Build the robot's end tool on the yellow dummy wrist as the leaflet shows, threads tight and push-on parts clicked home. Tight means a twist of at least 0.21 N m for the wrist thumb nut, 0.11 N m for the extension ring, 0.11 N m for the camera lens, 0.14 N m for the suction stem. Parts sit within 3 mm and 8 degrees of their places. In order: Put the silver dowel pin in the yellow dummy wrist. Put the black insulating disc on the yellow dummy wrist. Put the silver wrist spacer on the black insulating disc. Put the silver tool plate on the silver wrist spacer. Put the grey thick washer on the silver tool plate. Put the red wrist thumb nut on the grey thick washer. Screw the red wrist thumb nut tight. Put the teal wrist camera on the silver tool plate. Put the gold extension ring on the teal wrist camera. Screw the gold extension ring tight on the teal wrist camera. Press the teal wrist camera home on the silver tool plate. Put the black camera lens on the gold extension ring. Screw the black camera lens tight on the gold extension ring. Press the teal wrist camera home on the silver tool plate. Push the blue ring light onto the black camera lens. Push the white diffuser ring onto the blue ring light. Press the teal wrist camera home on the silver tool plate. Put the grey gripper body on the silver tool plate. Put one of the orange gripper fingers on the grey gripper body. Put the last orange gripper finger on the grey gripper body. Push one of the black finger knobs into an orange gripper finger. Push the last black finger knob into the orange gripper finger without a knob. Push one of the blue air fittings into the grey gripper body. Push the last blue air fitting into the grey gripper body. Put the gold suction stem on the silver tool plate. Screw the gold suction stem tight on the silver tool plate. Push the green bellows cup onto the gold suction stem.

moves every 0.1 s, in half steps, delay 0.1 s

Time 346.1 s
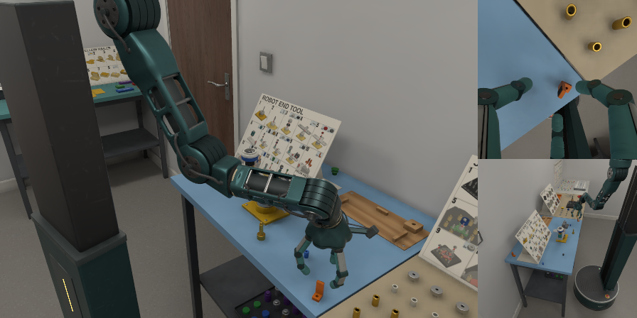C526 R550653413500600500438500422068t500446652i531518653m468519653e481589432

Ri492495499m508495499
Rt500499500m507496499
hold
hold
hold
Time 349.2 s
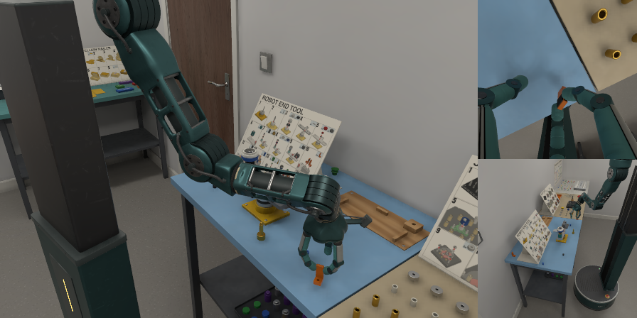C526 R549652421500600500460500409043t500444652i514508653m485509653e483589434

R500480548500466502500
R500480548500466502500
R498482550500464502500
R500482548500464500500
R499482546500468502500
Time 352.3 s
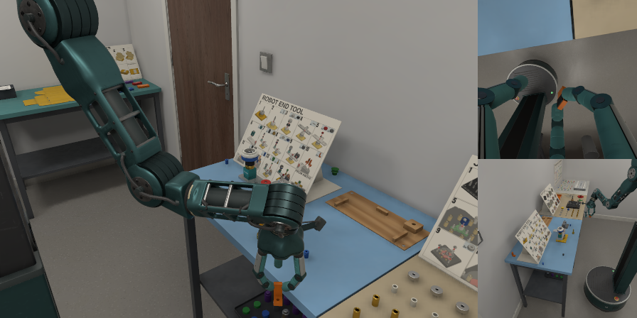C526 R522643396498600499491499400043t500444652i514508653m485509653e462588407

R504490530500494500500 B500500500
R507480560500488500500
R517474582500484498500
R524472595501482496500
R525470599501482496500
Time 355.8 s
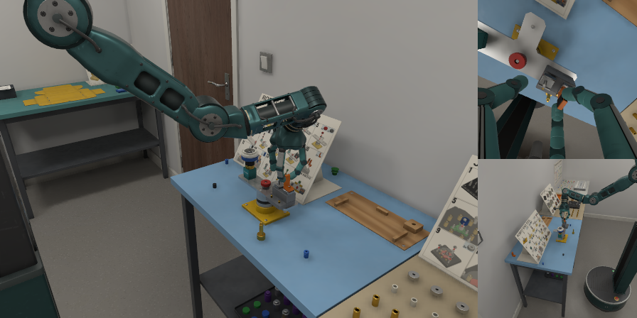C526 R534627483497600498553500415043t500444652i514508652m485509653e483571447

Ri500500501m502499499
R502500501m503498498
R502500501m505497497
Ri498499500m507496496
Ri496497498m508495495
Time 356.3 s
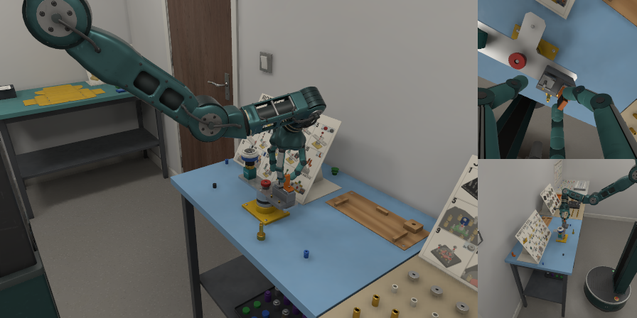C526 R534627483497600498553500415044t500444652i516509654m485509653e483571447

Ri493496497m508495496
hold
R500498500
R500496500
R500494500
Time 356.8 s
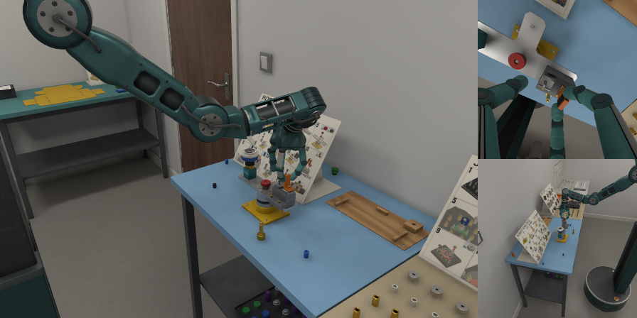C526 R534627483497600498553500415044t500444652i516509654m486508652e483571447

hold
hold
hold
R498500500
R496500499501496496500
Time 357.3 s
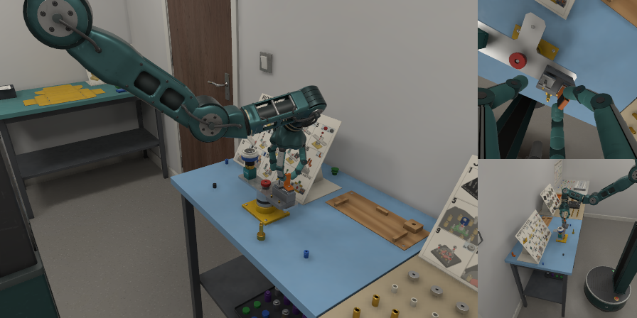C526 R534626483497600498553500415044t500444652i516509654m486508652e483571447

R494500500502492493500
R494500500502490493500
R496500499502492493500
R498504499
R500510500
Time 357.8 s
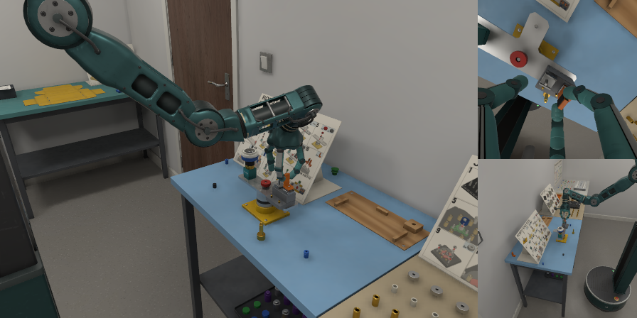C526 R533627483503600500559499419044t500444652i516509654m486508652e480574446

R500510500
R500506500
R500504500
hold
hold
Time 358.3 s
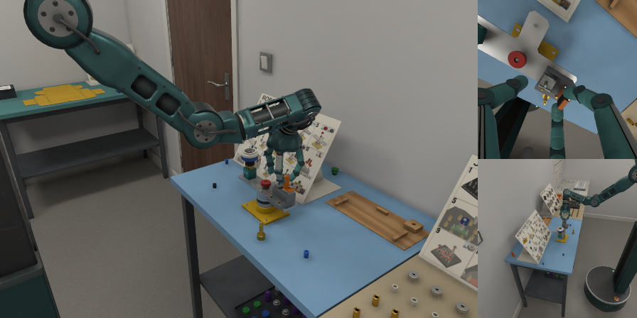C526 R533628483502600500559499419044t500444652i516509654m486508652e480574447

Ri505503500m492505499
Ri508505500
Ri510506500m492504498
Ri505503500m493504500
Ri500500499m497502501
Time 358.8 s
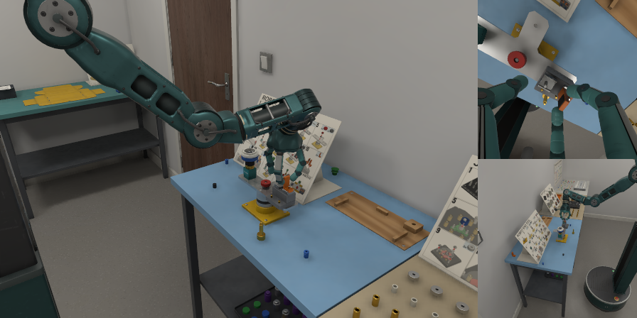C526 R533629483502600500559499419057t500444652i525514654m478513650e480574446

Ri497498499m500500502
hold
hold
hold
hold
R500472498
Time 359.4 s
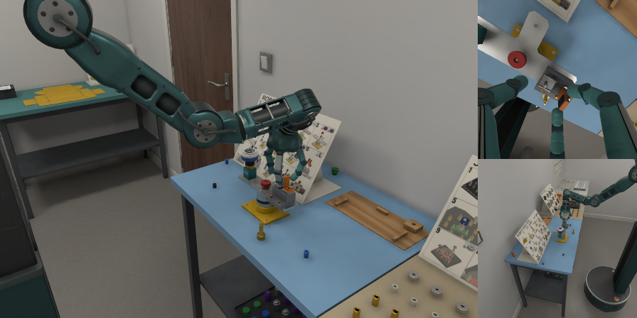C526 R533628483502600500559499419055t500444652i522513653m478513652e480574446

R503446497501498498500
R521440495511490479500
R538448488522482457500
R540466471521470445500
R536486456509462440500
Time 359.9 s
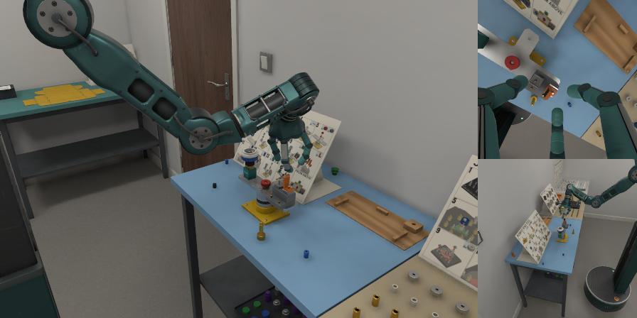C526 R540615480528595514568491427054t500444652i522513653m478513652e476579442

R529498445497458439500
R525502438485456440500
R518504432474456445500
R511504429465456451500
R502506427458454457500
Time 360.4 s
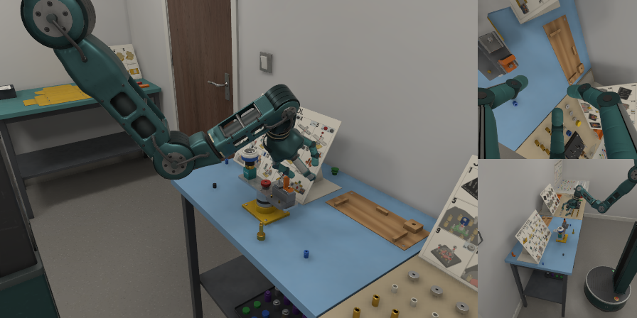C526 R548615461567571521573439470054t500444652i522513653m478513652e463589434

R493510423451454463500
R478514421447454472500
R465516418444452481500
R452522415444452490500
R439528416448454499500
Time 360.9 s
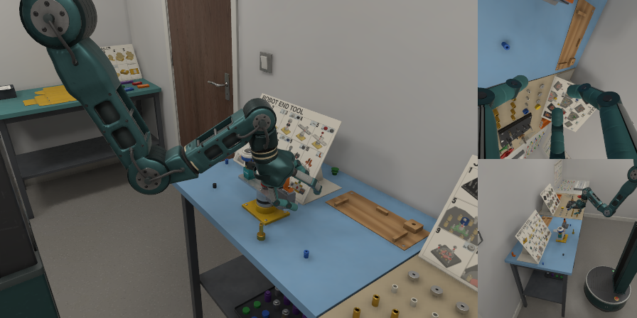C526 R540618441572566521560426529054t500444652i522513653m478513652e450595429

R427532424454458507500
R418536430460464512500
R412538438469468516500
R410540447476472520500
R406540456483476523500
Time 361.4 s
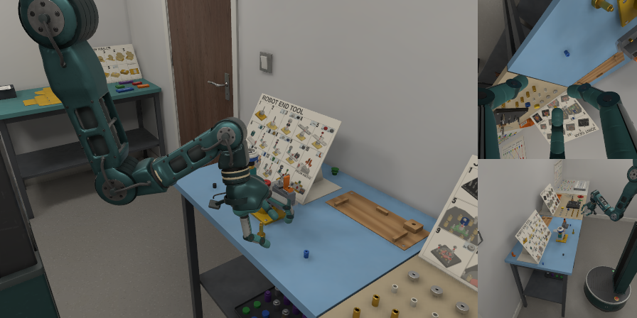C526 R518628422556580519550448569054t500444652i522513653m478513652e433599426

R406542462490480525500
R412540471496484524500
R422538478499488521500
R439534487500490516500
R459530494501494512500
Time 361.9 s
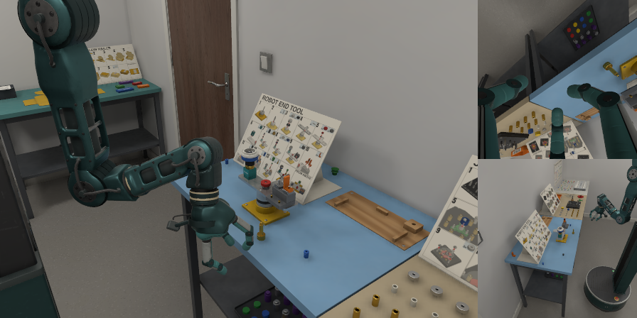C526 R494640415535591523548461579054t500444652i522513653m478513652e420599427

R481518497
R496506499500500502500
R500500500
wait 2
B500500504
B499500512
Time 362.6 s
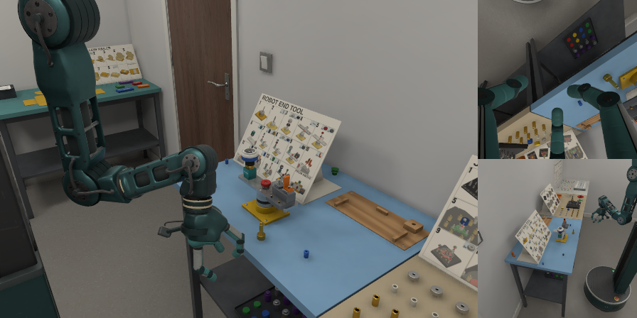C526 R492641415534591524548462579054t500444652i522513653m478513652e419599427

B497500522
B496500531
B496500539
R499500502 B496500546
R500500502 B495500553
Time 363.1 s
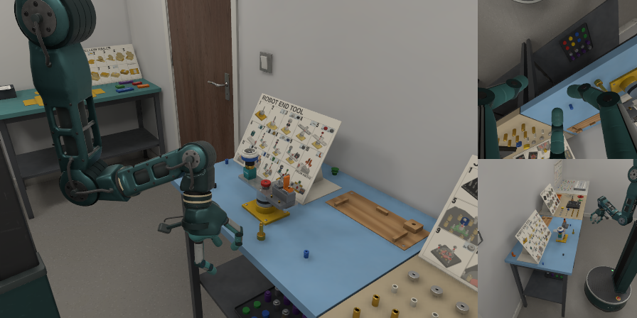C526 R490641423531591527539462583054t500444652i522513653m478513652e416599428

B493500560
R500500500 B493500566
B493499571
B492499575
B491499578
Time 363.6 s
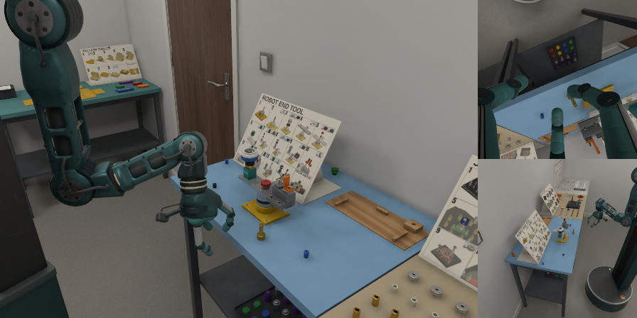C526 R482641443522591535515462591054t500444652i522513653m478513652e409599427

B491499580
R500500500 B492499582
B492499583
B491499582
B491499580
